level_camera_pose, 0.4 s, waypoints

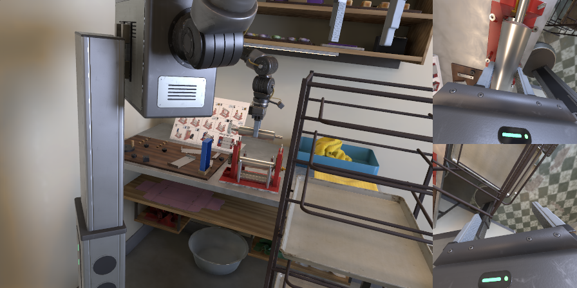R 268 -28 637, 0 100 0, 45 0 -89, 110. L 213 375 1324, 0 100 0, -26 0 -97, 44. Base. Camera 1423, 3 32 95, 99 -10 0
R567493409500600500545500411110 L553594581500600500474500403044 B500500500

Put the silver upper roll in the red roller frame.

L558606577500600500474500404034
